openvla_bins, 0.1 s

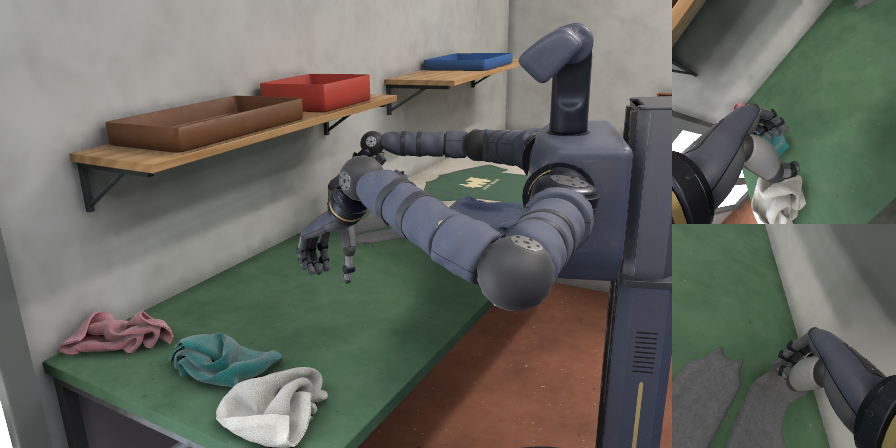R 23 -35 1905, 4 95 32, -94 14 -31, 0, tips 17 49 120, 23 59 126, 5 55 125, -12 50 122, -28 52 110. L -2 85 1168, 5 95 32, 63 22 -74, 52, tips 15 -13 124, 21 -80 125, 4 -80 125, -13 -81 122, -27 -83 109. Base. Camera 647, -5 -95 -32

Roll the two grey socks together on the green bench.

134 125 126 128 128 128 0 128 128 128 128 128 128 128 128 128 128 128 128 128 128 128 128 128 128 128 128 128 138 128 128 128 128 128 128 128 128 128 128 128 128 128 128 128 128 128 128
